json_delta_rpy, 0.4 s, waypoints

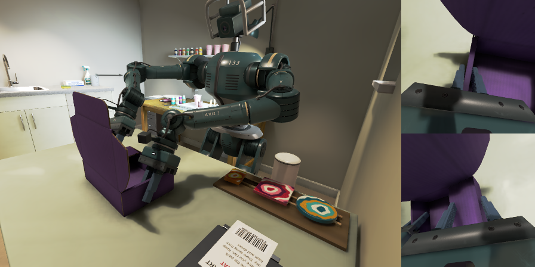R 630 -69 76, 62 19 -77, -2 -97 -25, 58. L 640 144 29, 58 10 -81, -1 -99 -13, 17. Base. Camera 864 506 342, -73 -60 -32, -65 76 4

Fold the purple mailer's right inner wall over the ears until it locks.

{"right": {"position": {"x": 8.2, "y": -3.1, "z": -30.0}, "rotation": {"roll": -14.9, "pitch": 0.2, "yaw": -0.2}, "grip": 0.36}, "left": {"position": {"x": 2.9, "y": 1.9, "z": -16.3}, "rotation": {"roll": 0.4, "pitch": -2.4, "yaw": 0.4}}, "base": {"forward": 0.0, "left": 0.1, "turn_left": 0.0}}
